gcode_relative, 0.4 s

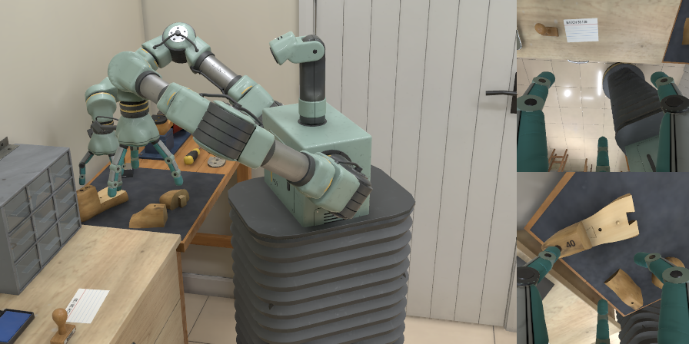R 474 -434 116, 2 1 -100, -98 22 -2, 111, tips 0 -75 147, 50 29 146, -50 29 147. L 450 51 332, 0 0 -100, 0 -100 0, 142, tips 0 82 147, 71 -41 147, -71 -41 147. Base. Camera 657 1464 1001, -29 -86 -43, -94 33 -3

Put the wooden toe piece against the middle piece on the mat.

T1 G91 G1 X-42.4 Y0.3 Z-8.6 A0.0 B-2.1 C31.9 S104.9
T1 M100 (thumb) 0.0 7.7 0.1
